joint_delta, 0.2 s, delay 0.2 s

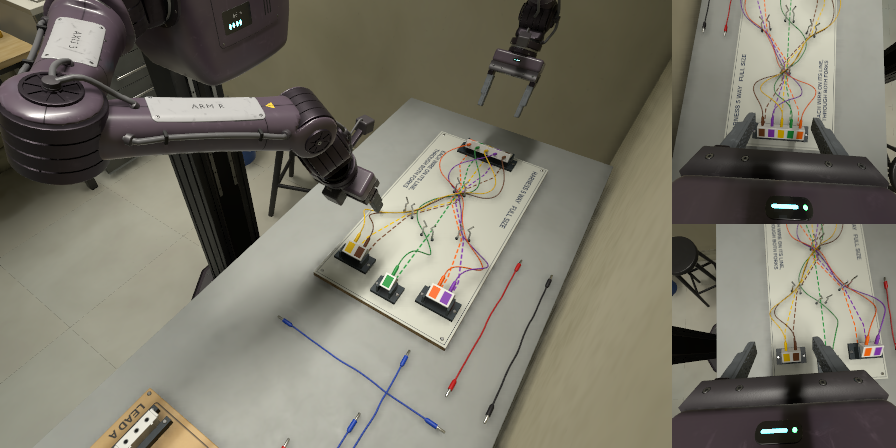R joints 88 48 -108 115 -46 4 64, 412 -52 181, 0 50 -87, 100 0 0, 80. L joints 87 57 -106 56 -74 39 0, 526 405 182, 0 -50 -86, -100 1 0, 80. Torso joints 827. Base. Camera 735 -578 772, -39 55 -74, 82 57 -1

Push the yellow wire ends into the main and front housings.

done
